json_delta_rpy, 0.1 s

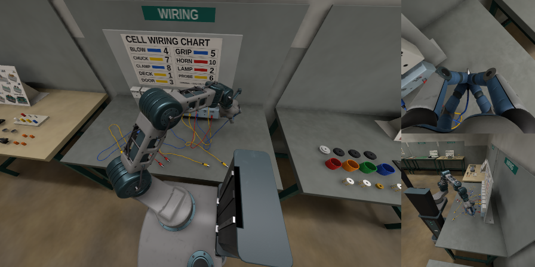R -167 -510 176, -32 -41 -85, -18 91 -38, 6, tips 0 -10 154, 7 0 153, 0 15 156, -15 0 155. Base. Head -83 52. Camera -51 89 737, 7 -62 -78, -99 -12 0

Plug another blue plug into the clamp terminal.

{"arm": {"position": {"x": 13.0, "y": -2.5, "z": 8.6}, "rotation": {"roll": -0.8, "pitch": 0.1, "yaw": 5.9}, "grip": 0.00}}
